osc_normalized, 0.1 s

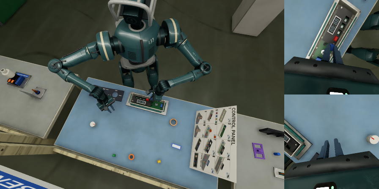R 366 -295 927, 31 15 -94, 44 -90 0, 18. L 347 23 926, -6 -31 -95, -98 22 -1, 11. Base. Camera 698 -118 1873, -39 7 -92, 23 97 -2

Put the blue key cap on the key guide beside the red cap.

[0.000, 0.000, 0.000, 0.000, 0.000, 0.000, 0.68, -0.044, -0.060, -0.003, 0.001, -0.001, -0.105, 0.88, 0.000, 0.000, 0.000]
